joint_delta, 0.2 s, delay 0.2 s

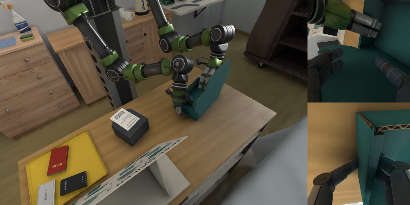R joints -22 20 91 -36 -105 -78, 607 -68 842, 25 16 -95, -10 98 14, 3, tips 0 -6 143, 12 14 144, -12 13 148. L joints -8 27 93 13 -112 -67, 634 18 948, 17 -78 -59, -6 59 -80, 57, tips 0 39 145, 12 -36 147, -12 -36 147. Torso joints 574. Base. Camera 867 -492 1430, -52 46 -72, 71 70 -8

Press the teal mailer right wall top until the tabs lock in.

R497502498496491508497t500508496i500486492m500488495 L498478553428492469492t500495500i500504500m500504500
